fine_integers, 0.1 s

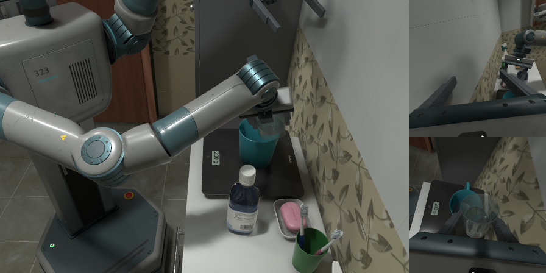R 559 356 211, -16 56 -81, 75 60 27, 75. L 488 518 431, 91 -28 -31, -34 -93 -17, 128. Camera 946 -275 786, -54 52 -66, 69 72 1
55932,35609,21068,-10525,-24501,-6686,7547,48834,51849,43072,24239,-5839,17968,12800

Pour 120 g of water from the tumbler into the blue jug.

57701,31476,23319,-11368,-23666,-6814,6193,48822,51785,43107,24237,-5849,17988,12800
